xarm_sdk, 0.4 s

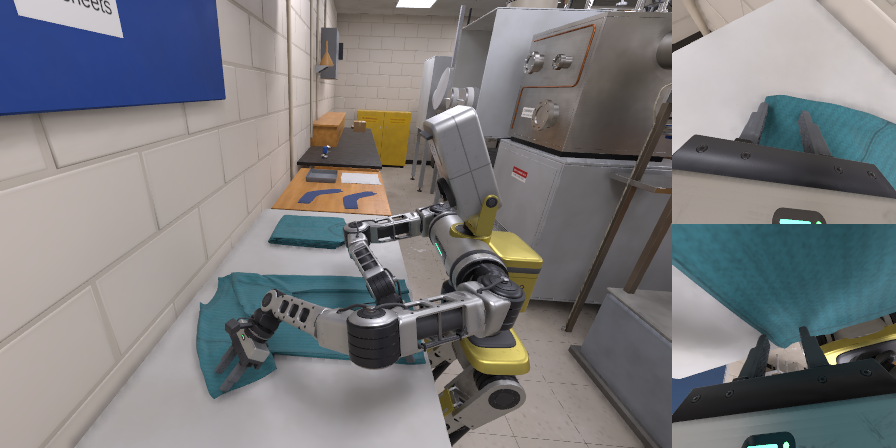R 182 143 872, -46 11 -88, -23 -97 0, 42. L 638 269 874, 55 40 -73, 59 -81 0, 44. Base. Camera 365 761 1501, 4 -91 -41, -100 -6 4
right.set_servo_cartesian([182.0, 142.6, 871.8, -180.0, 28.1, -13.1])
right.set_gripper_position(327)
left.set_servo_cartesian([637.9, 269.2, 874.1, -179.9, -42.8, 36.1])
left.set_gripper_position(337)
base.move(0.0, 0.0, 0.0)

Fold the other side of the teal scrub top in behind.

right.set_servo_cartesian([181.4, 145.9, 865.7, -179.9, 28.1, -13.1])
right.set_gripper_position(312)
left.set_servo_cartesian([639.8, 270.8, 865.5, -180.0, -42.7, 36.2])
left.set_gripper_position(313)
base.move(-0.2, 0.0, 0.0)
